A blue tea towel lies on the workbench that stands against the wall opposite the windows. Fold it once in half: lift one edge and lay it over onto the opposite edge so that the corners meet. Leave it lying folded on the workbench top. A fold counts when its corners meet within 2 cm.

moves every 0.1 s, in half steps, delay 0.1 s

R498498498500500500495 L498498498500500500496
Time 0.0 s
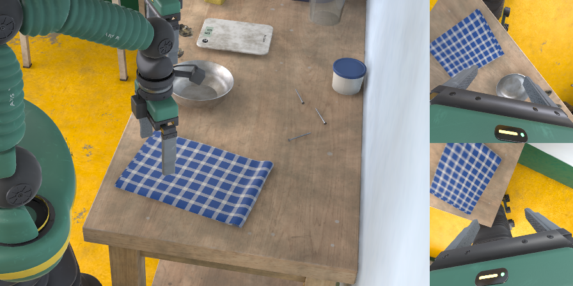C541 R479741516500600500542500409110e422638475 L476740609500600500458500591110e410647576

R493500509500496500500 L498500498500510500500
R486504525500492500492 L496504496500524500493
R476512542498488500500 L495512493502542500500
R469518557498482498492 L495518492502556500493
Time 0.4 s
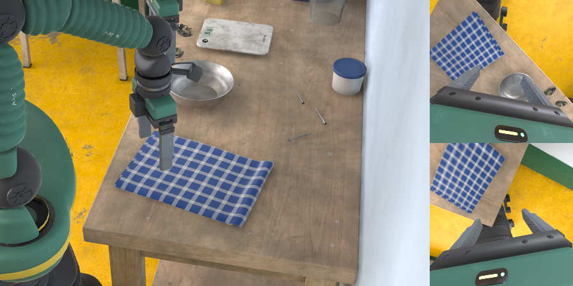C541 R477742520500600499545500411097e422638476 L476741609500600500469500595099e410647577

R464524565500478498500 L497524490502566500500
R464530565500478498492 L495530490502568500493
R466536563500478500500 L495534490502568498500
R468538561500478500491 L497538490502568498493
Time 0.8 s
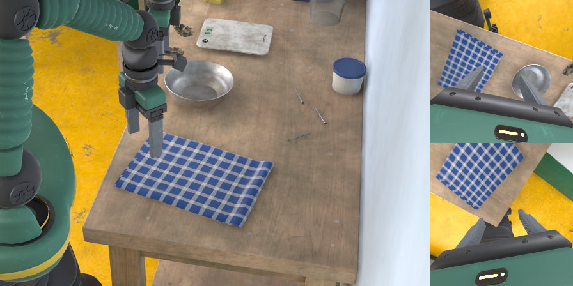C541 R470748533501600498558498419081e427639481 L476748607500600501515499599085e410647577

R471542558500478498500 L497542490502568500500
R471546554500478498492 L497546490502566500493
R474550550500480498500 L497550490502568498500
R474554546500478498492 L497554490500568498493
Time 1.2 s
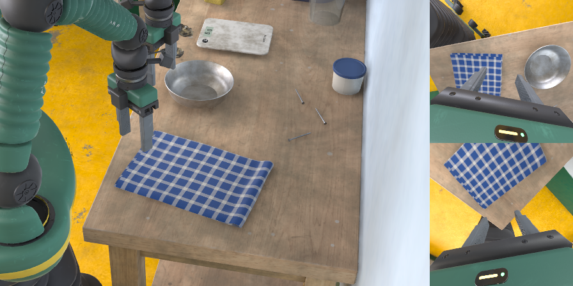C541 R465758545502600497570496429064e433642490 L475757605501600502560497580071e411648580

R476560542500478498500 L497558492500568498500
R479562538500478498500 L497562492502566498500
R486546527500484498500 L499548494502550498500
R493520511e521514516 L498520496500524498500
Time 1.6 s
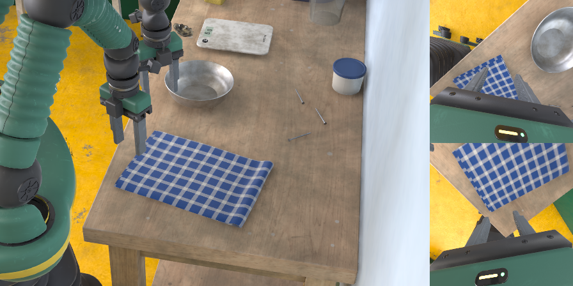C541 R460771554504600497580495441056e439647501 L475770604503600502590496543064e414652584

R498502500e522506496
R496512502502496500497e524510504 L499512494500514498497
R489542511500488500500 L499542492502540498497
R488568521500480498500 L499568494502560498500
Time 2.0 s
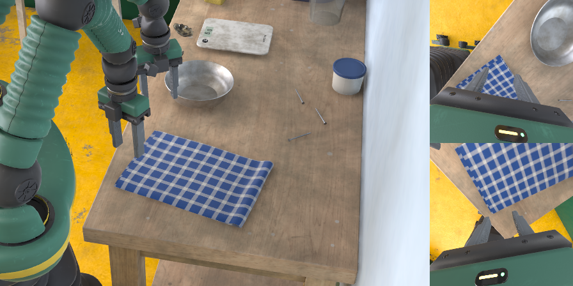C541 R459774556504600497583495444053e443650504 L475774603504600501595495531061e415653586

R490580523500478498500 L500580496500568498500
R492578517500480498500e530548549 L500578498500564498500
R493570509500482498500e533548539 L498570496500558498500
R496556504500484498500e527542531 L499556494500546498500
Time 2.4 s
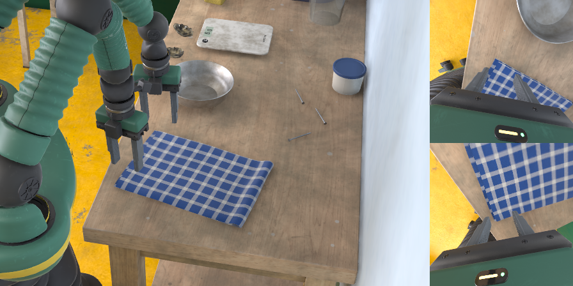C541 R457791560506600497590494457053e449658515 L475791603505600499599495485061e421661594

R498542498500488498500e518530524 L499542494500534498500
R498526498 L498524496500522498500
R498510498502498500500 L498508498
hold
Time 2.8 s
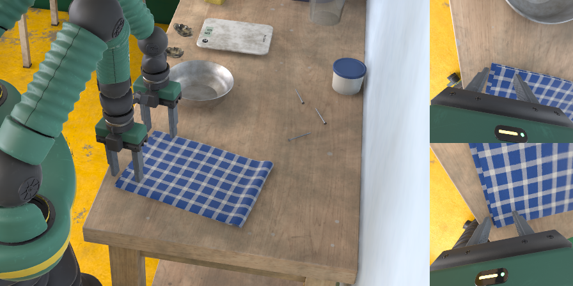C541 R457799561506600497593493463053e453665520 L475799603506600497593494463061e425667599

hold
R500496496
hold
hold
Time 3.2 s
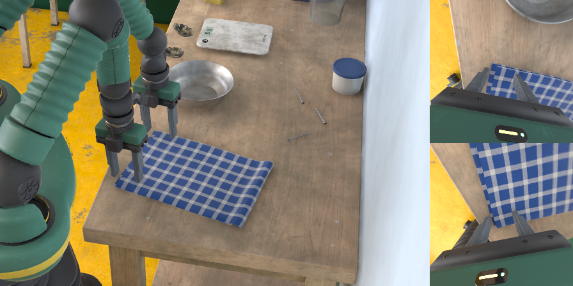C541 R457799561506600498593493463053e453665520 L475799603506600498593493463061e425667599

R498496496
R498494496 L498494496
hold
hold
hold
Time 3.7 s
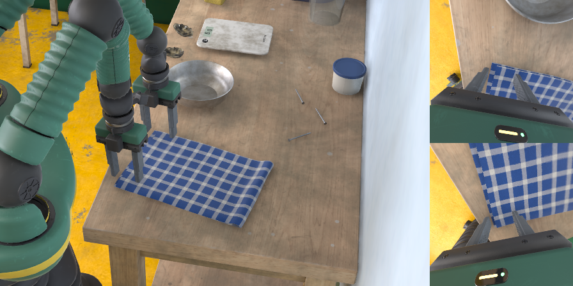C541 R457799561506600498593493463053e453665520 L475799602506600498593493463061e425667599

hold
R498500496 L498500498
R496504496 L496502496
R494506495 L496506496502500502500
R494506495 L496508496
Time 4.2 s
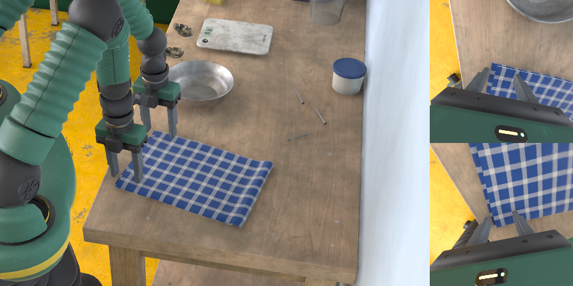C541 R457799560506600498593493463053e453665520 L475799602506600498593494463061e425667599

R496508496e506510505 L496508496
R498508498e508510505 L496506496
R498508498e508510505 L498506498
R498508498e510510503 L498506498
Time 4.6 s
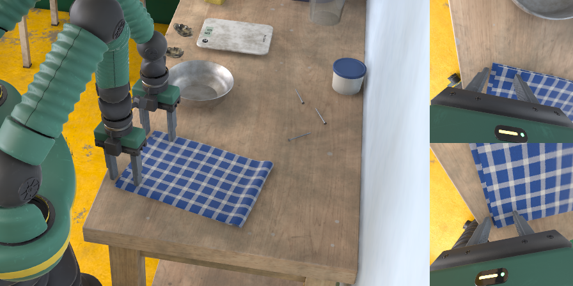C541 R456802560506600497593493463053e453667521 L474801602505600498593495463061e426669598

R498508498e510510503 L498508498
R500506498e506510505 L500508498
R500498498 L498496498
hold
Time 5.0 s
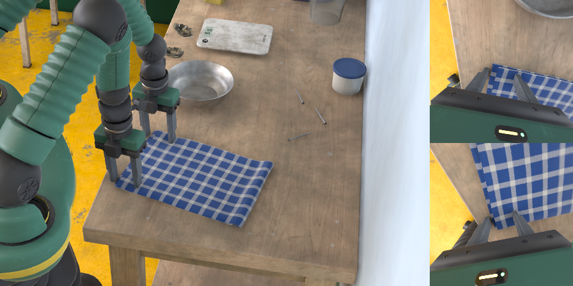C541 R456803560506600498593493463053e454668521 L474803602505600498593494463061e427670599

hold
hold
hold
hold
R500500496500500498500 L500500498
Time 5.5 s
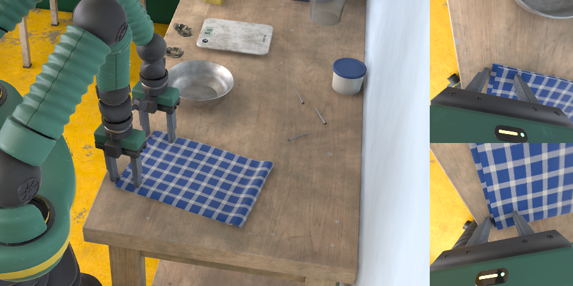C541 R456803560506600498593493463053e454668521 L474803602505600498593494463061e427669599

R502502496500500498491 L502504496500500500490
R505504494498500498500 L505504494498500498500
R509504493498500496488 L508502495498500498484
R513502493498500496500e504506502 L508502495498500498500
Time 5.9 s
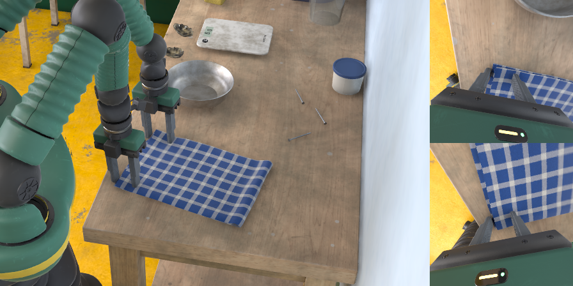C541 R456803560507600498593493463044e454668522 L474803602506600498593493463051e427670599

R515502493498500496490 L510502495500500498490
R517502493499500494490 L512502495500500498500
R511502493497500494493e499504506 L510502495498500498490
R513502491497500492500e502506504 L510502495496500496490
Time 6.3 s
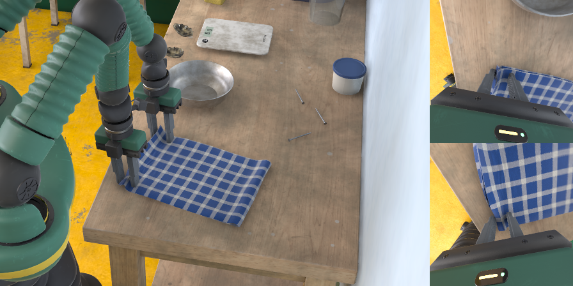C541 R458803560509600497593490463027e454668522 L476803601508600497593491463033e427670599

R511502493497500494500e502506504 L508504495499500494500
Re508508501
R508504495498500496500e518512498
R508504495498502496492e520512496 L506502497498500500492
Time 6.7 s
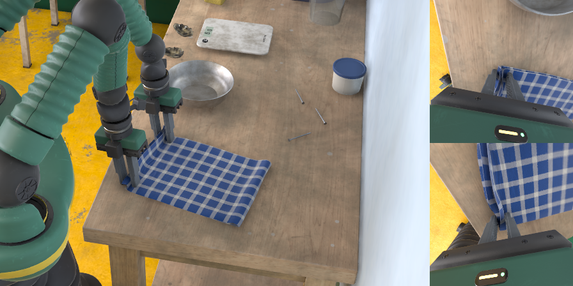C541 R459803559513599495592486464020e455669522 L478803600512599496592487463023e427670600

R511504493497502494500e506510505 L508502495496500496500
R511502493495500490493e489506513 L510502495495500490492
R513502493495500486500e484506519 L510502495495500486500
R510502495495500486500e488508517 L508502497493500483495
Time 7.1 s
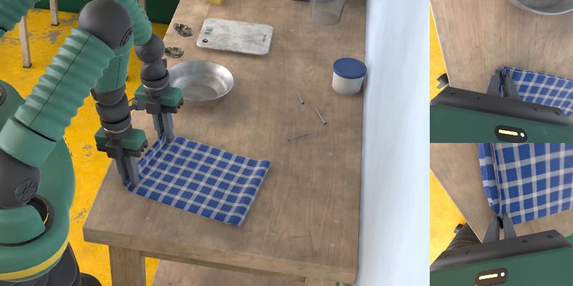C541 R460803558517598493591482464008e456670522 L479803600515599494592484463009e425670602

R508502495e493508511 L508502497495500490495
hold
hold
hold
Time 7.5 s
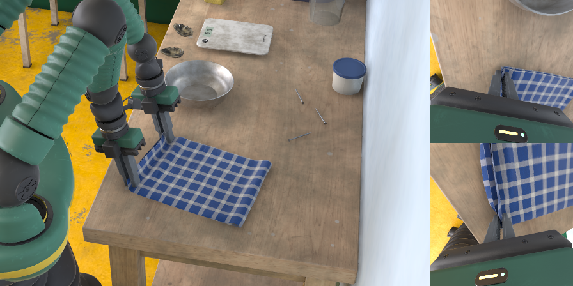C541 R461803558522597491590476464008e454670523 L480803599522597491590476464007e423671605

hold
hold
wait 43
R506502497
R506500497 L506500499
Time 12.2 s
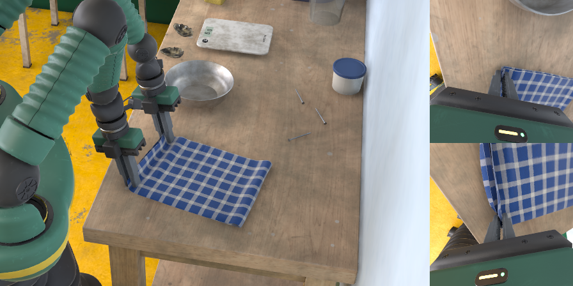C541 R461803558522597491590476464008e455670523 L480803599522597491590476464007e423671605

R506498497 L506498499
hold
hold
hold
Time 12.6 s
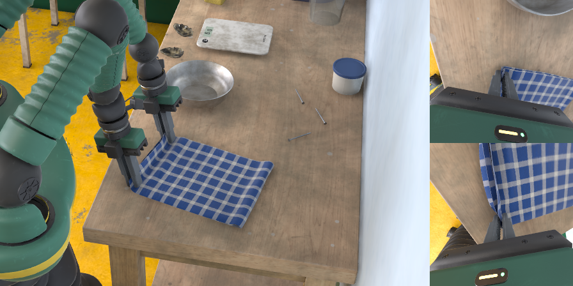C541 R462803558523597491590476464008e455670523 L480803599522597491590476464007e423671605

R500484496500500502500 L502482496502500500500
R507468495502500504500 L507466495502500502500
R515446489503502506500 L515446489503502506500
R523432486503502508500 L521430486505502508500
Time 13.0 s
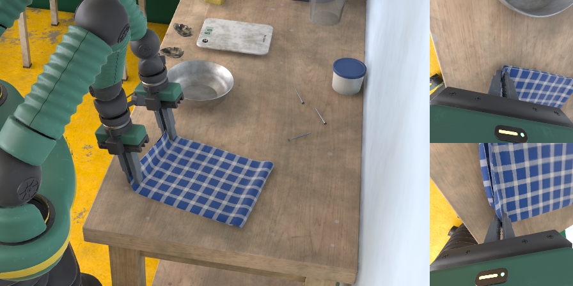C541 R463798558521597492590477464007e455668521 L481799599521597491590477463007e422669604

R538422479505504510500 L536420479505502510500
R553420473505504512500 L550420474505502510500
R569430466 L567430466
R582444461 L578444463
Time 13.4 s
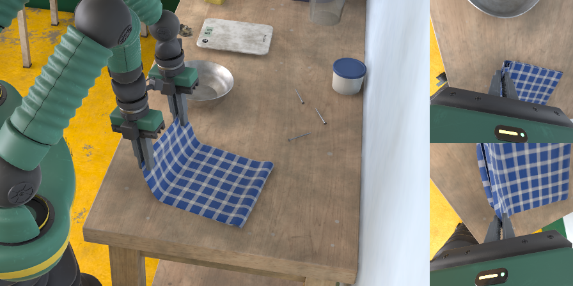C541 R472783554514599495591485461007e458659506 L490783595514599495591485461007e422663597

R590466458 L584466461
R596486456e536508459 L588486460
R596510454e545522470 L588510458
R594530456498500498500e548532480 L588528460
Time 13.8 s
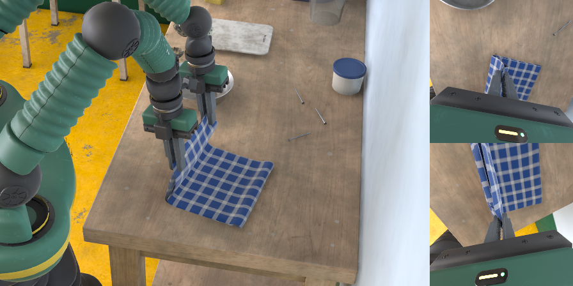C541 R491777545513599495591486461007e463656495 L508777587514599495591485461007e430668592

R586548459 L582548463500500498500
R575558464 L573560468
R561560471 L559562473500500496500
R546556478 L544558480
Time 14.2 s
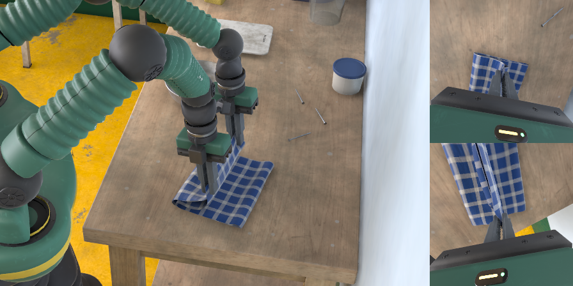C541 R508788537513599494591485461007e473664491 L524788579513599494591486461007e443684587

R529546485 L529546489
R517534491500500496500 L519534494
R506516497 L508516497
L500504500
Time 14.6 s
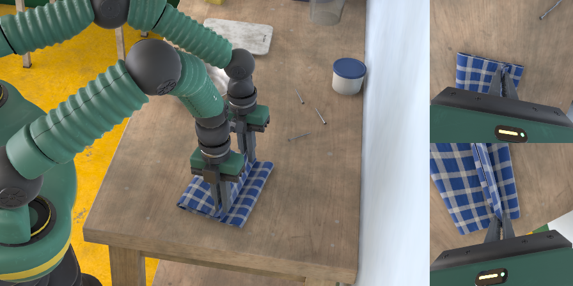C541 R515798534514599494591485461008e478671492 L531797577514599494591485461007e449696583

R496498500
hold
R498498500
hold
hold
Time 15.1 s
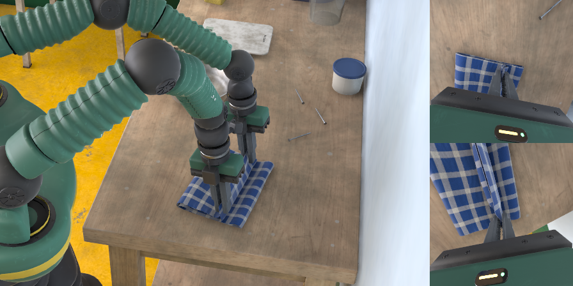C541 R515798534515599494591484461008e478672493 L531797577515599494591484461007e449697583

R496498502
L498498500
hold
hold
hold
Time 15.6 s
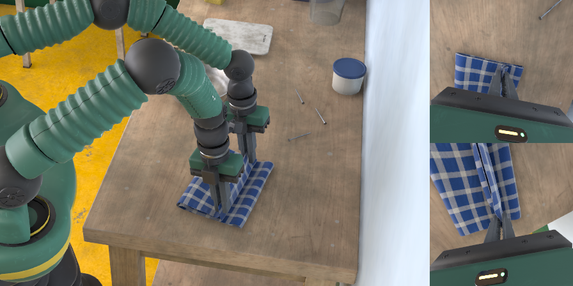C541 R514798535515599494591484461007e478672493 L531797577515599494591484461007e449697583

R506486497 L506488497
R515478493 L515480493
R513490493 L513490493
R507506495 L506506497
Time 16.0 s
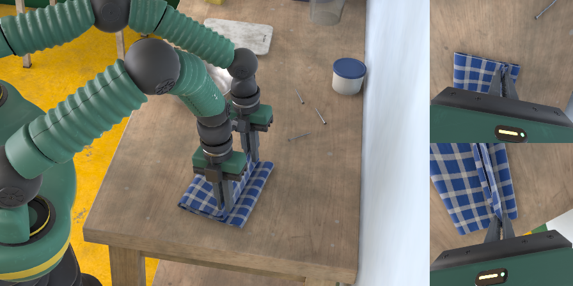C541 R516796534515599494591484461007e478671492 L533795576515599494591484461007e450698582

R500508498 L500508498
R498502500 L498502500
hold
hold
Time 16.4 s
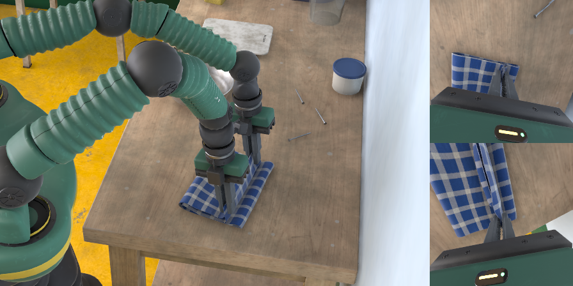C541 R517797533515599494591484461007e479672492 L534797575515599494591484461007e450700581

hold
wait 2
L496498502
hold
L496498502
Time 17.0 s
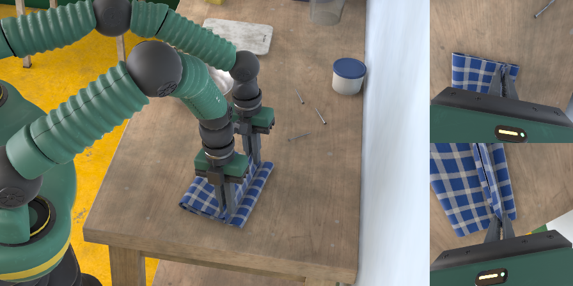C541 R517797533515599494591484461007e479672492 L534797576515599494591484461007e450700581

hold
hold
R506498497500500500516 L504498498498500500517
R515498493498500498534 L510498495498500498535
R521498490496500496500 L517498489496500496500
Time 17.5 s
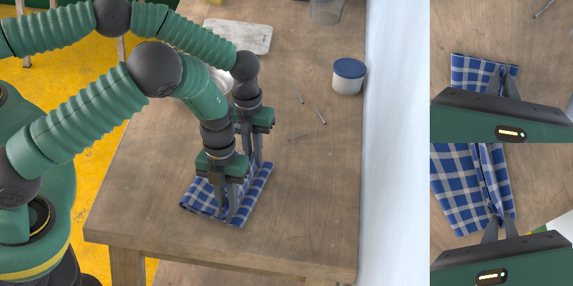C541 R518797533515599494591484461024e479672492 L534797576515599494591484461020e451700581

R525496490497500492515 L523496486497500492519
R529494489495500488500 L527494486495500488500
R531492487493500485500 L529492485493500485500
R533490485493500483500 L533490487493500483500
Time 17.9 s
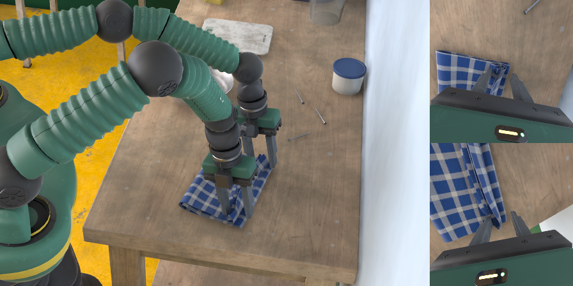C541 R524797530521597491589477462046e479673493 L540797573521597491589477462046e451703580

R536488483493500483500 L535490485493500483500
R536486483493500485500 L536488483493500483500
R535482485495500488500 L536482483493500485500
R529468489497500490500 L529466487495500490500
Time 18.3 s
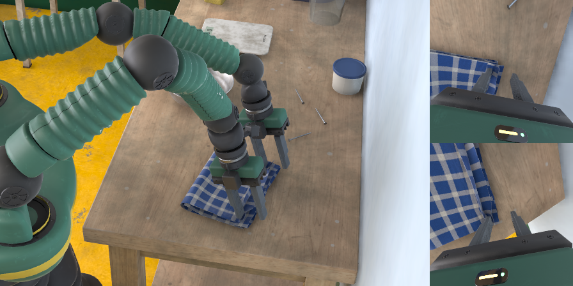C541 R532795527531594486586466463046e477672496 L548795569532594486586465463046e452705581

R519450492497500492504e491482487 L515450491497500494504
R498428498498500498500 L496428500500500498500
R477416506502500502511 L475414508502500502508
R456414516503500508500 L454412516503500506500
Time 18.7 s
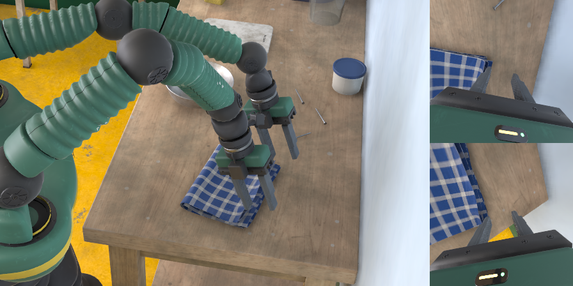C541 R534784526534593485585463464056e475667494 L550784569535593485585462464057e451701580

R442422525505500510508 L440422523505500510508
R431438528505500512500 L431438528505500514500
R431454530505500514504 L431452530505500514504
R444468523503500512500 L444468525503502512500
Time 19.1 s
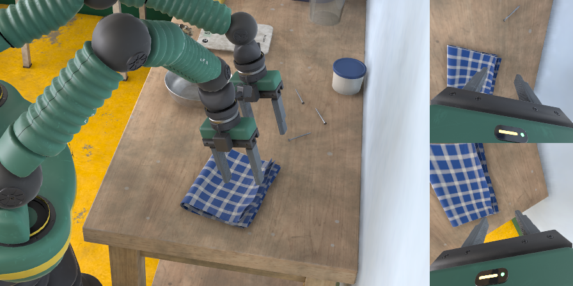C541 R523770531528595489588470463070e467658489 L539770573528595488588470463070e445685584

R458480516503502508500 L458480518503502508500
R477490508 L477490508
R492496503500500502500
L498500498500500502500
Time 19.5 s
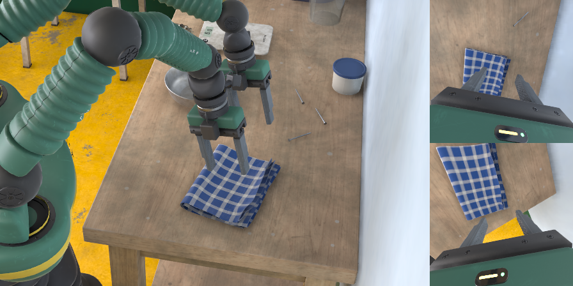C541 R516766534524597490589474461070e463655488 L532766577524597490589474461070e440678586

L498500498
hold
L496496500
hold
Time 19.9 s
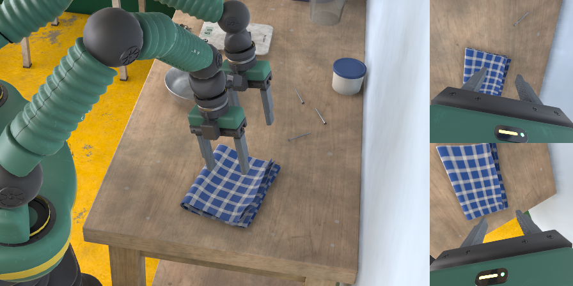C541 R516767534523597490589475462070e463655488 L532767576523597490589475462070e440678586

R496496498 L496494500
hold
hold
hold
R496516502502500504460 L496516500500500500460
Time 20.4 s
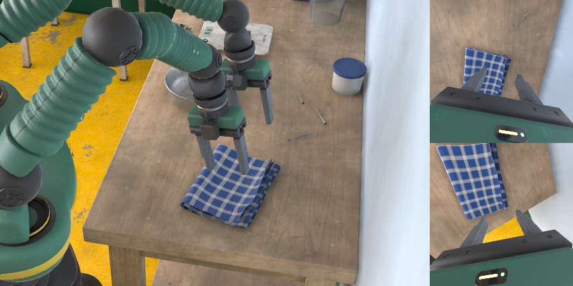C541 R516766534523597490589475462070e463655488 L532766576523597490589475462070e440678586

R494540501503500506460 L494540499500500498460
R492568503505500510460 L496568500500500498460
R488584505505500512460e551548509 L500582500500498498460
R490594503507500513465 L502592498498498498466
